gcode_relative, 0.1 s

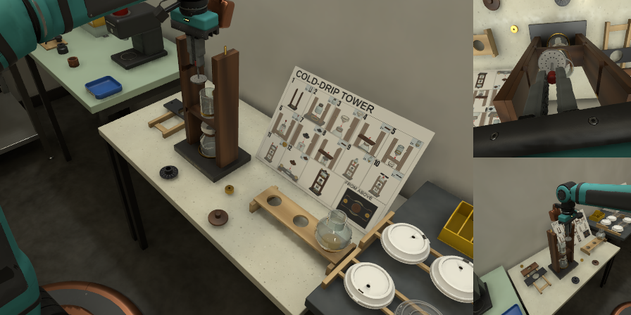R 654 -86 354, -1 0 -100, 15 99 -1, 11. Base. Camera -48 -600 804, 65 37 -67, 50 -87 0

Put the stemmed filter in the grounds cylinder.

G91 G1 X9.7 Y-0.2 Z-11.8 A0.0 B0.0 C-1.8 S0.0
